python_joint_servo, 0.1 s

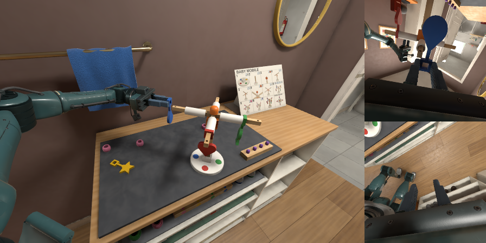R joints 135 60 -108 105 -64 101 15, 401 -286 1158, 7 5 -100, 50 -86 -1, 36. L joints 97 57 -112 71 12 76 75, 530 234 1101, 4 -100 -1, 100 4 1, 24. Torso joints 383. Base. Head 19 34. Camera 113 29 1330, 78 27 -56, 33 -94 0
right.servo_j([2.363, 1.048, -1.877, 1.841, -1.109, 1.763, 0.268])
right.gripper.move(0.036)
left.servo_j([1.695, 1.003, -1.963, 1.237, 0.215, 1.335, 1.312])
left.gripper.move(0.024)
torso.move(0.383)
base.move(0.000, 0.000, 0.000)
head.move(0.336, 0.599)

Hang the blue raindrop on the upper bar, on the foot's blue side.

left.servo_j([1.698, 1.010, -1.966, 1.255, 0.207, 1.328, 1.311])
left.gripper.move(0.001)
head.move(0.334, 0.599)
